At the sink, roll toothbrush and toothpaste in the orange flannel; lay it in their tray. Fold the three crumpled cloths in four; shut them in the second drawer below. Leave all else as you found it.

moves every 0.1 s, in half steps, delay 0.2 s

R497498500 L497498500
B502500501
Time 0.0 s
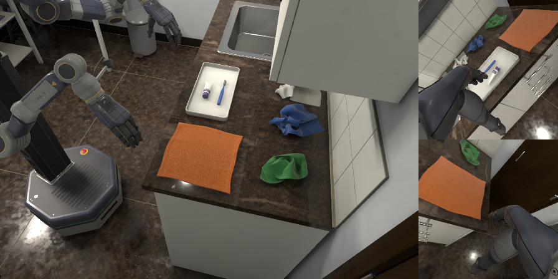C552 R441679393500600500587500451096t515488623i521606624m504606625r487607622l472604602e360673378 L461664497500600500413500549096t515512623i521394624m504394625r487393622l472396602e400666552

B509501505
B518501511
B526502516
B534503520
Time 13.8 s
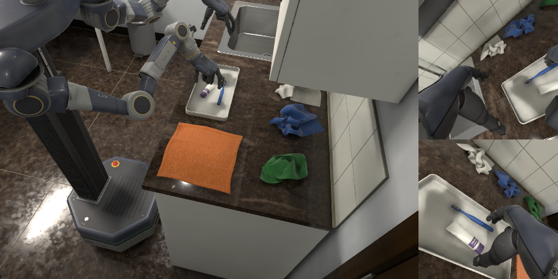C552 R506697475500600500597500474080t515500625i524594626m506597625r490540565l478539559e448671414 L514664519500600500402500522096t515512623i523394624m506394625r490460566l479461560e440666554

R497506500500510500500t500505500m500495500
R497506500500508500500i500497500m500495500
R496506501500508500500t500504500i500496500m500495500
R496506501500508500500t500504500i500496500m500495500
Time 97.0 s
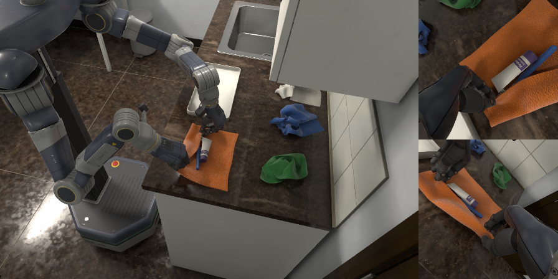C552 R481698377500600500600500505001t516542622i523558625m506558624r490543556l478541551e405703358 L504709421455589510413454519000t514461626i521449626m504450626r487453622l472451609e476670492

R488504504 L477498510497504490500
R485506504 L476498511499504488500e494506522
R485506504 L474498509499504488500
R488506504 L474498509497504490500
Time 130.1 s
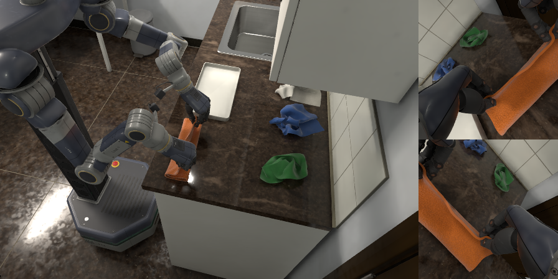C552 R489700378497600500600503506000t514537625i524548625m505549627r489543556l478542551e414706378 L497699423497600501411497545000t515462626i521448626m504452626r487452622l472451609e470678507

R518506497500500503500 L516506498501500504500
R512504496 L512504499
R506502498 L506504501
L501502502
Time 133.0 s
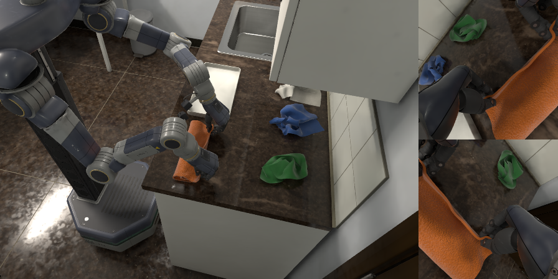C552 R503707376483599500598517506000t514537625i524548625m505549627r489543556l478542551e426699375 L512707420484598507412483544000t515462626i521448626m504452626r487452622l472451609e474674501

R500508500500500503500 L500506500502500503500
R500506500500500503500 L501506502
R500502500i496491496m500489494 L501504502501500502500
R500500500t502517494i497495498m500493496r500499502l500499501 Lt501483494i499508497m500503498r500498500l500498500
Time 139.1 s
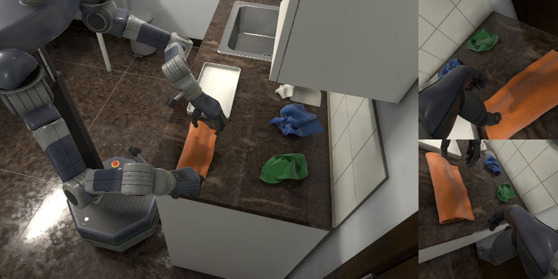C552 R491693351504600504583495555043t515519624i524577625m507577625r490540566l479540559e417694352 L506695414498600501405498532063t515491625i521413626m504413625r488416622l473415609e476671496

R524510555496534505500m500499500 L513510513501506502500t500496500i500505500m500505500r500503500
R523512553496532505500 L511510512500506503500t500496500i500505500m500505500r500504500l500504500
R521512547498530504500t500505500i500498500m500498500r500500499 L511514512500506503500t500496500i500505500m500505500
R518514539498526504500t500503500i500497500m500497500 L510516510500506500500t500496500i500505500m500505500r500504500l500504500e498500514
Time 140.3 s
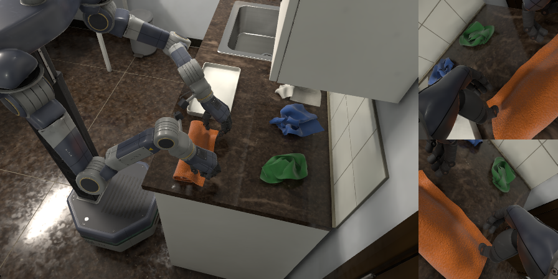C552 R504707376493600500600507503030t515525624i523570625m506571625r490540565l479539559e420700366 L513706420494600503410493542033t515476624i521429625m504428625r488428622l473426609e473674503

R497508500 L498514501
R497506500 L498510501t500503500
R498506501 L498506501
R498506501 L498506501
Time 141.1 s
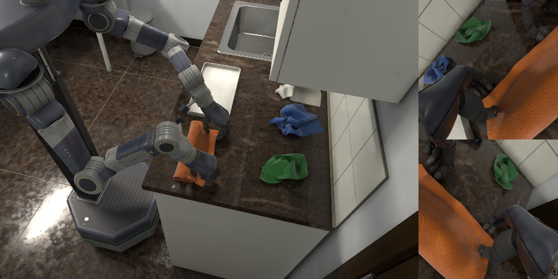C552 R504711376493600500600507503032t515523624i523570625m506571626r490540566l478539560e418701367 L513711420494600503409493542034t515477624i521429625m504429625r488428622l473426609e471677504

Rt499498500 L498500501
hold
hold
Lt499501501
L497500500
hold
L497500500
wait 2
Rt500502500i500499500m500497499 Lt500496499r500506500l500506500
R496504501t500509498i500496499m500495498r500500498l501501498 L496500501t501492499i500502500m500502500
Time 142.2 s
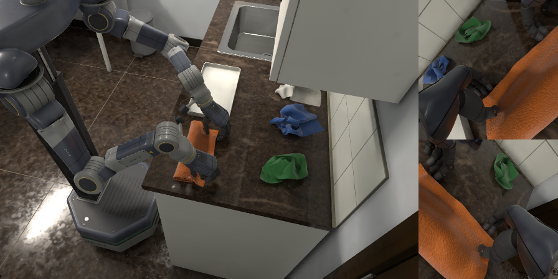C552 R504711376493600500600507503032t515523624i523570625m506571626r490540566l478539560e418701367 L513711420494600503409493542034t515478625i521429625m504429625r488428622l473426609e471677504

R494504499t501515496i500493498m500492497r500500497 Lt500498499i500499500m500501500r500504500l500504500
R494504499t501517496i499493499m500493498l501501497 L497500502t501494499i500503500m500502500r500502500
Ri499495499m500495499r500500497 L497500502t501488497i500506499m500504499l500501500
R496500501i500496500m500496500r500500497l500500498 L494500502t501484496i500509499
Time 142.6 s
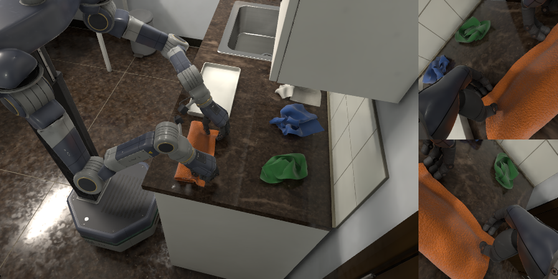C552 R503711376493600500600507503021t515530623i523567624m506566624r490540564l479540558e418702367 L512711420494600503409493542028t515473624i521429625m504430625r488433622l473431609e471678504

Rt500504499i500496499m500496499r500500497l500500498 Lm500504499r500502500l500502500
R493498500t500504499i500496499m500496499r500500497l500500498 L494498502t500492498i500505499m500504499r500503500l500503500
Rt500504499i500496499m500496499r500501497l500501498 Li500504499r500504500l500504500
R496500501i500497500l500501498 L497500502t500496499i500504499m500503500
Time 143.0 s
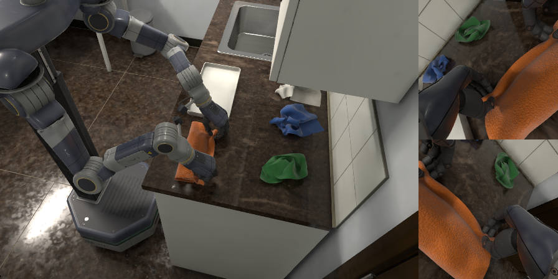C552 R503711376493600500600507503003t516542620i523560623m506559623r490540561l479540555e417702367 L512711420494600503409493542007t516458620i521437624m504435624r488435622l473433609e471678504

R496500501t500504499i500497500m500497500r500501498l500501498 L497500502i499505499m500503500r500503500l500503500
Ri499496500r500501498l500501498 L494498502t500496499
R494500499t500505499m499496499l500501498 Li500505499m500502500r500502500l500502500
Rt500506499i499495499r500501499 L496500501t500495499i500505499m500502500
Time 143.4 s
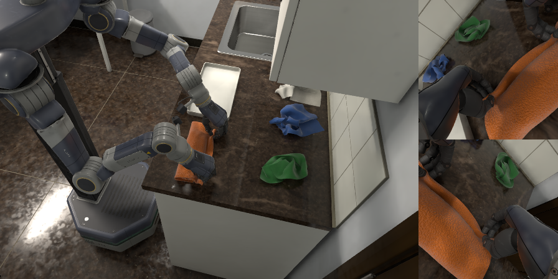C552 R502711376493600500600507503001t516543620i523559624m506558623r490541558l478541552e416702368 L511711421494600503409493542003t516456620i521438624m504438624r488439622l472437609e470678504

R496500501t501507498m500496499r500501499 L496500501i500506499r500502500l500502500
R496500501i500495498m500496499 L497498502t500495498i500507498m500503499
R494500502t501507497i500494498r499501499 L495498504t500494498r500502500l500502500
Rm500495498
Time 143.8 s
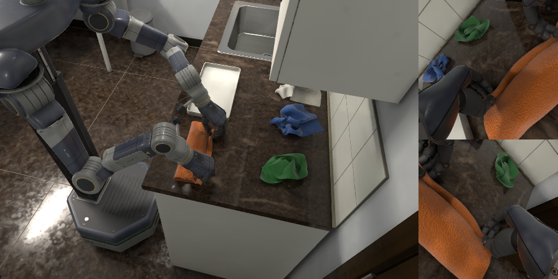C552 R501711376493600500600507503000t516543621i523558624m506557623r490542556l478542551e416703368 L511711421494600503409493542002t516456621i521438625m504440624r488441622l472439609e470679505

R496500501
R497500500 L498500501i499507498
Lt500494498m500502500r500501500
Ll500501500
Li500508498m500503500
Lt500493497m500503499
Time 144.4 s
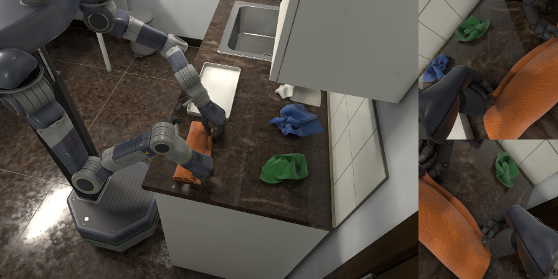C552 R501711376493600500600507503000t517543621i524558624m506556623r490543556l478542551e415703368 L510711421494600503409493542001t516455621i521439625m504441624r488443622l472441609e470679505

Rt500508497 Li500509497r500501500l500501500
Lt500492497m500503499
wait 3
R497498500 L497496500
R497494500 L498494501
R498488501 L498488501
R498484501 L498484501
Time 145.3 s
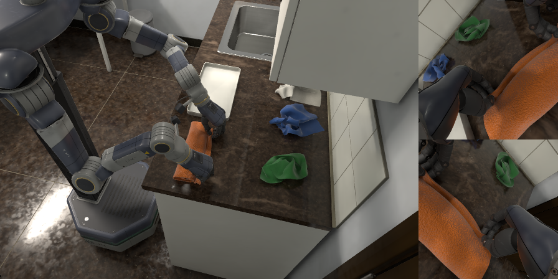C552 R501711376493600500600507503000t517543621i524558624m506556623r490543556l478542551e416703368 L510711421494600503409493542000t516456621i521439625m504442625r488444622l472442609e470679505

R498482501 L497484502e508488501
R496480501 L496482501
R494476502 L494478502
R491472502 L491474502
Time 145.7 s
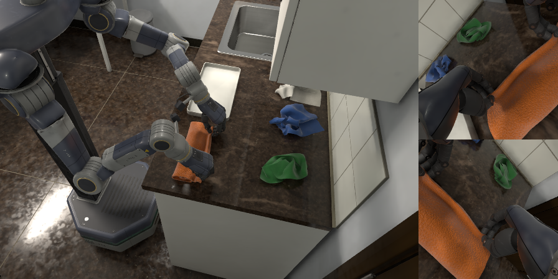C552 R501708376493600500600507503000t517543621i524558624m506556623r490543556l478542551e417702367 L510708421494600503409493542000t516456621i521439625m504442625r488444622l472442609e471677505

R488468504 L487468503
R485466504 L484466505
R481468505 L481466505
R478470504 L481468505
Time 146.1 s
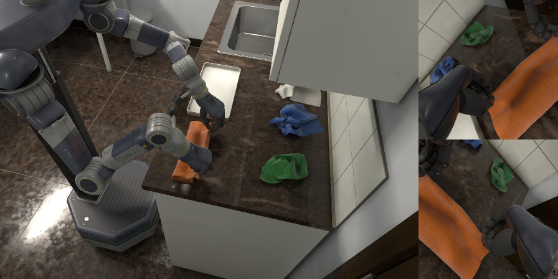C552 R499702376493600500600507503000t517543621i524558624m506556623r490543556l478542551e419701366 L508702422494600503409493542000t516456621i521439625m504442625r488444622l472442609e473675505

R476470505499500498500 L476472505499500498500
R474472505499500496500 L472474506498500497500
R469476506501500494500 L468476507498500494500e500494507
R465478507501502494500 L466478508498500494500e500494507
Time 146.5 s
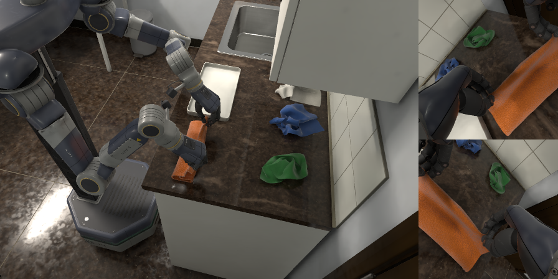C552 R494695377494600500600506503000t517543621i524558624m506556623r490543556l478542551e421699365 L504695423495600502409495542000t516456621i521439625m504442625r488444622l472442609e473673505

R465482507501502494500 L466482508498500494500e498500507
R468486507501500494500 L468486507e498502504
R468490507 L468490507499500498500e498502501
R470496507 L469494506
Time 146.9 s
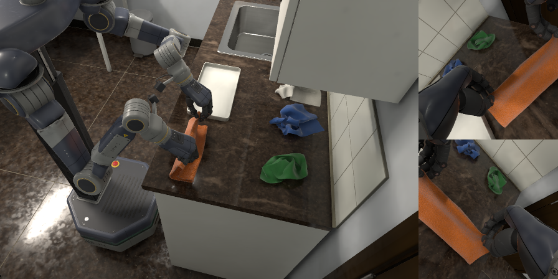C552 R488691378499600500600501502000t517543621i524558624m506556623r490543556l478542551e418701366 L498691424499600500409499542000t516455621i521439625m504442625r488444622l472442609e473673506

R470496507 L470496507
R469496506 L470496507
R472496506 L472498506
R475498507 L474498505
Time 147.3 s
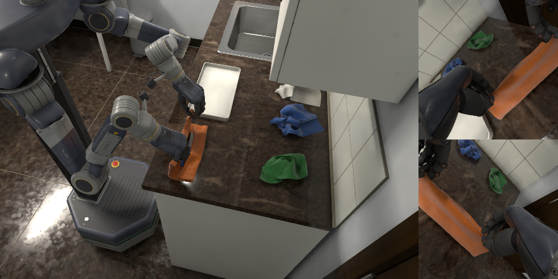C552 R481690380500600500600500502000t517543621i524558624m506556623r490543556l478542551e415703367 L491690425500600500409500542000t516455621i521439625m504442625r488444622l472442609e473674507

R480498503 L478498504
R484498502 L485498504
hold
hold
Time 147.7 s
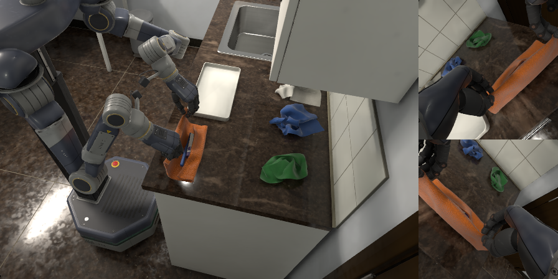C552 R476689381500600500600500502000t517543621i524558624m506556623r490543556l478542551e413704368 L486690426500600500409500542000t516455621i521439625m504442625r488444622l472442609e472675507

hold
L497498500
hold
R497498502
hold
R498498501
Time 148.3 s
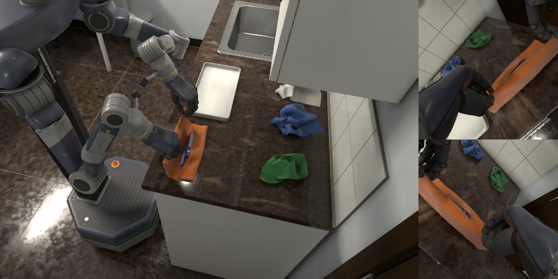C552 R476689381500600500600500502000t517543621i524558624m506556623r490543556l478542551e413704368 L485689426500600500409500542000t516455621i521439625m504442625r488444622l472442609e472675506

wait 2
R500496500 L500496500
R504492499e510492487 L503492500
R507488500 L507488500
R509486498 L509486498
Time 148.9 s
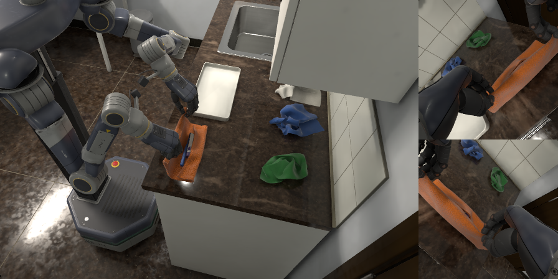C552 R476689381500600500600500502000t517543621i524558624m506556623r490543556l478542551e414704368 L486689426500600500409500542000t516455621i521439625m504442625r488444622l472442609e472675506

R509486498 L509488498
R510488497 L507490500
R512492499 L509490498
R512492499 L509490498
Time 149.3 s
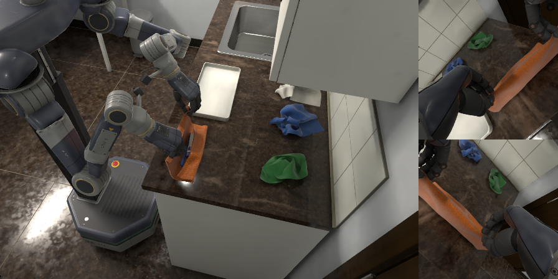C552 R479686381500600500600500502000t517543621i524558624m506556623r490543556l478542551e417701365 L488687426500600500409500542000t516455621i521439625m504442625r488444622l472442609e473673505

R512492499 L510492497
R512494496 L510494497
R512494496 L510494497e504490502
R512494499 L509494498e504490502
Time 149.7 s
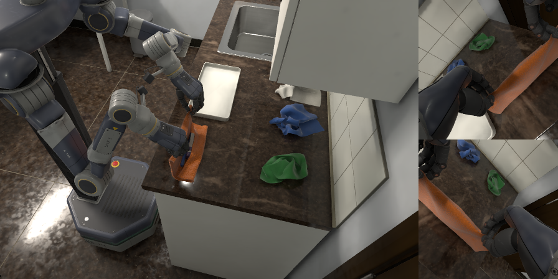C552 R481685380500600500600500502000t517543621i524558624m506556623r490543556l478542551e420700364 L490685425500600500409500542000t516455621i521439625m504442625r488444622l472442609e474672505

R507496500 L507496500e503494500
R504496499 L506498501
L503498500
hold
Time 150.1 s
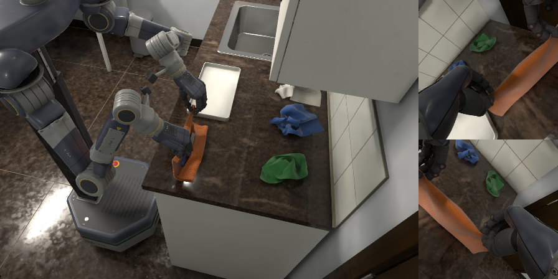C552 R484684379500600500600500502000t517543621i524558624m506556623r490543556l478542551e422698364 L493684425500600500409500542000t516455621i521439625m504442625r488444622l472442609e475670505

hold
hold
R503504500 L502502499
R507508500 L507508500
R512510499 L512512499
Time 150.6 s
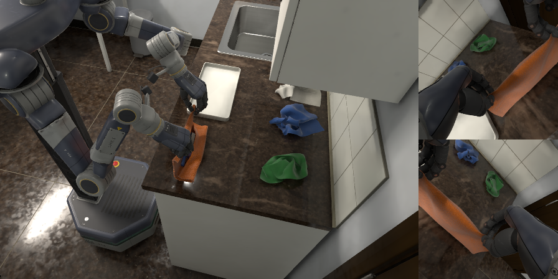C552 R485684379500600500600500502000t517543621i524558624m506556623r490543556l478542551e422698364 L493684425500600500409500542000t516455621i521439625m504442625r488444622l472442609e475670505

R515514496 L514514499
R518516497 L516516498
R516516498 L518516497
R516516498 L518516497
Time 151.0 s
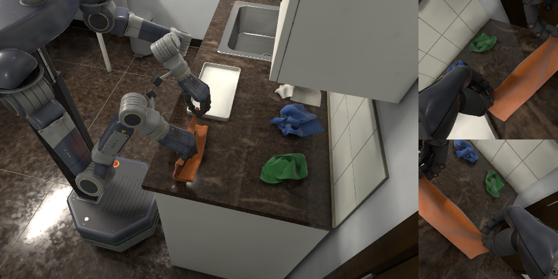C552 R488687379500600500600500502000t517543621i524558624m506556623r490543556l478542551e421699364 L497687424500600500409500542000t516455621i521439625m504442625r488444622l472442609e474671506

R515518496 L516516498
R515516496 L515516496
R515514496498500501500 L515516496501500502500
R515516496500500503500 L513516497502500503500
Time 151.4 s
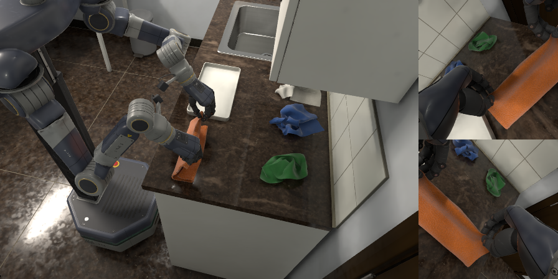C552 R492691378499600500600501502000t517543621i524558624m506556623r490543556l478542551e420699365 L501691423500600500409500542000t516455621i521439625m504442625r488444622l472442609e473673506

R516516498501500504500 L515516496501500504500
R514516499499500506500 L515516496501500504500
R513514497499500506500 L513514497504500505500
R513514497 L512514499502500503500
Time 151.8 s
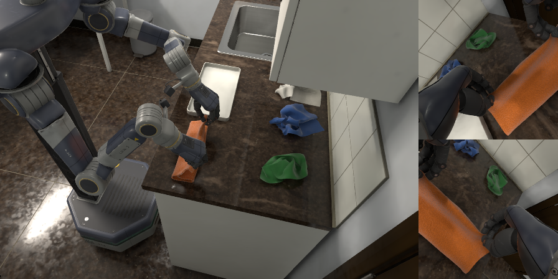C552 R496695377496600500600504502000t517543621i524558624m506556623r490543556l478542551e421699365 L505695422497600501409497542000t516455621i521439625m504442625r488444622l472442609e473674505

R510514497500500503500 L510514497501500502500
R509516498 L509516498e500498500
R509516498 L509516498e501498502
R509516498 L510516500
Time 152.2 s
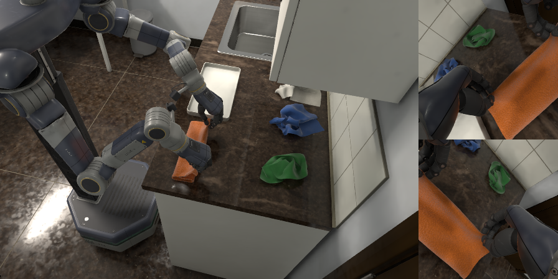C552 R499698376493600500600507502000t517543621i524558624m506556623r490543556l478542551e422699365 L507698422494600503409493542000t516456621i521439625m504442625r488444622l472442609e473674504

R507516500 L510516500
R507514500 L507514500
R506514498 L504512499
R504510499 L504510499
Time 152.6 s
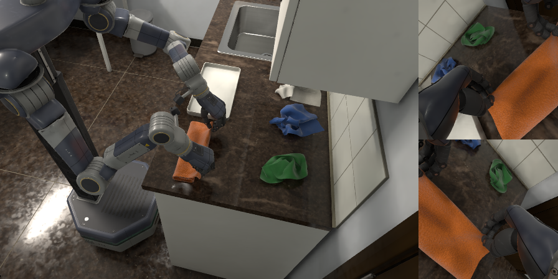C552 R501702376493600500600507502000t517543621i524558624m506556623r490543556l478542551e421699365 L510702421494600503409494542000t516456621i521439625m504442625r488444622l472442609e473674504

R503506500 L502508499
R500502500
hold
L498498501
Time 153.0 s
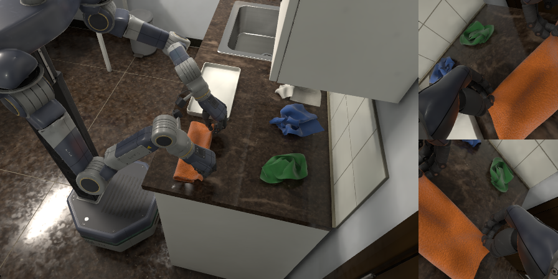C552 R502704376493600500600507502000t517543621i524558624m506556623r490543556l478542551e421700366 L511705421494600503409494542000t516456621i521439625m504442625r488444622l472442609e472675504

hold
R498500501
R498504501500500503500 L500504500501500504500
R500510500499500506500 L500510500502500506500
R500514500500500507500 L500514500502500506500
R500518500500500507500 L500516500502500506500
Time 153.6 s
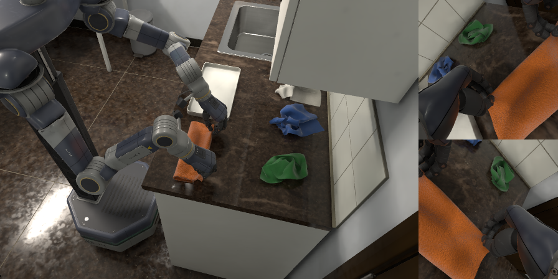C552 R502705376492600500600508502000t517543621i524558624m506556623r490543556l478542551e421700366 L511705421492600503410491542000t516456621i521439625m504442625r488444622l472442609e473675504

R501514502499500506500 L500514500504500505500
R501510502501500504500 L500508500502500503500
R500504500 L500504500
hold
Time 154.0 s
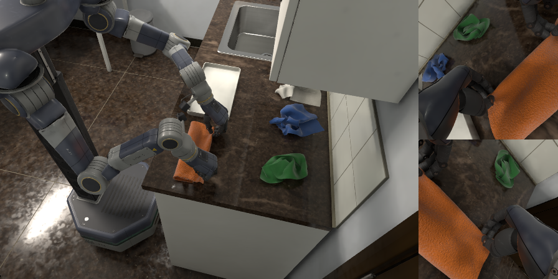C552 R503709376487599500599513502000t517542621i524558624m506556623r490543556l478542551e422699366 L511709421488599506410487542000t516456621i521439625m504442625r488444622l472442609e473676503

R499498498t500504499i499496499m500498499r500499502l500499501 L498498501500500500500t500497499i499507498m500501499r500499500l500499500
R500498500t499494501i500502500m500504501r500498506l501498505 Lt499507501i500501499m500497500r500494500l500495500
Rt498488503i500506501m500508502r501497507l501497506 L501498502t499514503i500497500m500494501r500491500l500492500
R500498500t498487503i500507501m500509502r500499507l501498506 Lt499515503i500496500m500494501l500492500
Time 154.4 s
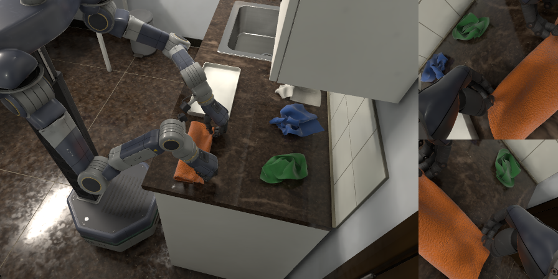C552 R503709375486599500599514502000t517542622i524558624m506556623r490542557l478541551e422699366 L512709421488599506410486541001t516456622i521439625m504442624r488444622l472442609e473676502

Rt499491502m500505501 Li500496501
Ri500502500r500500502 Lt500504500l500498500
Rt500499500r500500502l500500502
Rt500498500i500502500m500502500 Lt500502500i500498500m500498500r500498500l500498500
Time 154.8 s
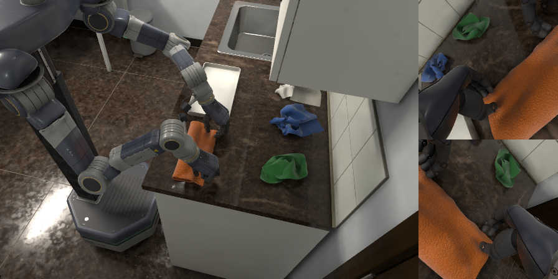C552 R504709375486599500599514502020t515530624i524564625m506564625r490540565l479539558e422699366 L512709421488599506410486541020t515471625i521435625m504436625r488435622l472433609e473675502

R500498500 L500498500
R503496500t500496500i500503500m500504500 L502496499t500503500i500497500m500497500r500496500l500496500
R503494500 L504494499
R503492500t500496500i500503500m500503500 L504490499t500504500i500497500m500496500r500496500l500497500
R503488500i500503500m500502500 L503488500l500498500
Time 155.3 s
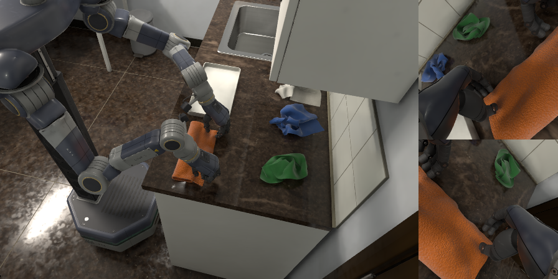C552 R504709375486599500599514502024t515527624i524567625m507567625r490540566l478539560e423698365 L512709421488599506410486542025t515473624i521433625m504433625r488433622l472431609e473675502

R502486499t500497500i500504500m500503500 L500488500t500504500i500496500m500496500r500497500l500497500
R498484497499498498500 L498486501t500503500i500496500m500497500r500497500l500496500
R496480495499496498500t500496500i500503500m500504500 L497480500499498498500t500503500m500497500r500497500l500496500
R496476491500492497500 L495474496498496497500t500504500i500496500m500496500r500496500l500496500
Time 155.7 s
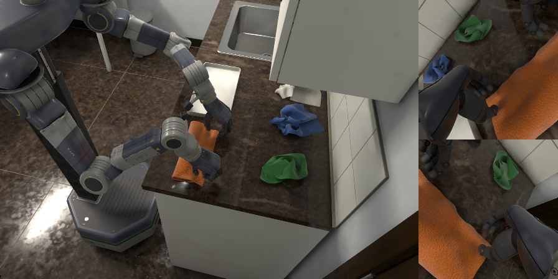C552 R505707375486599500599514502032t515524624i524570625m507570625r490540566l478539560e424697365 L513707421488599506410487541032t515477624i521430626m504429625r488429622l472427609e474674501

R492472486501490494500t501496500i500503500m500503500 L494470495499494496500t500504500l500497500
R489470483501488494500 L494472495498494494500t500505500i500495500m501495500r500495500l500496500e509484496
R490472480501484494500 L492474493498494494500i500497500r500497500
R487474473501480492500 L491476494498494494500t500505500i500496500m500496500r500495500l500495500
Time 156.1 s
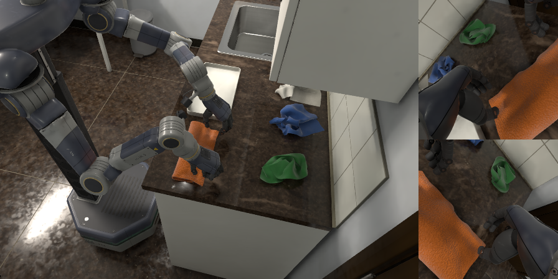C552 R504702373489599499599511507039t515520624i524574625m507574625r490540566l478539560e425696363 L513702420489599505409489539041t515481624i521425626m503425625r488425622l472422609e475672500

R482474463501478492500 L486478491497494492500i500497500m500497500
R475476454502474493500 L482480489497492492500t500505500i500495500m500496500r500495500l500496500
R470478447502470493500 L477482487497492492500i500497500r500497500
R472482446502472493500 L476486485497492492500t500504500i500496500m500496500r500496500l501498500
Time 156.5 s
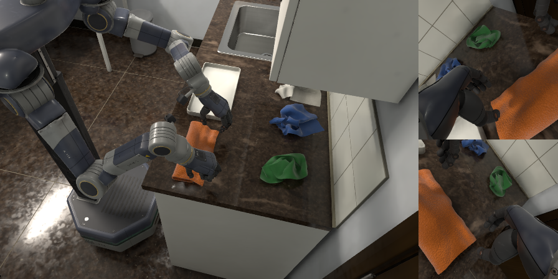C552 R502696367494600499597506522042t515518624i524575625m507575625r490540566l478539560e424695360 L511696418495600502406494535051t515486624i521420626m504420625r488419622l472417609e476670500

R471488449502474493500i500501500m500501500 L476490485498492494500i500497500m500497500l500497500
R472492453504476495500 L477496483499494496500t500504500i500496500m500496500r500496500l500496500
R473496458504478495500t500498500i500502500m500502500e485492474 L475500481500494497500i500497500m500497500l500496500
R472498461502480496500 L476502478500494497500t500504500i500496500m500496500r500496500
